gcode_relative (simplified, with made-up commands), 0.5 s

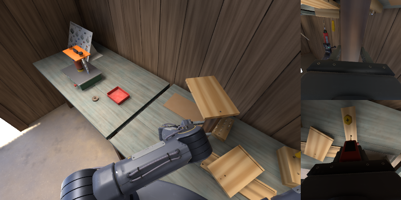R 377 -663 247, 0 1 -100, -19 -98 -1, 42. L 482 -199 164, 34 -94 0, 94 34 1, 60. Base. Head 12 49. Camera 49 12 840, 64 14 -76, 21 -98 0

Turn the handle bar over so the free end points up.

T1 G91 G1 X-0.7 Y-1.0 Z-9.1 A0.0 B0.0 C0.0 S31.8
T2 G91 G1 X0.0 Y0.0 Z0.0 A0.0 B0.0 C0.0 S49.8
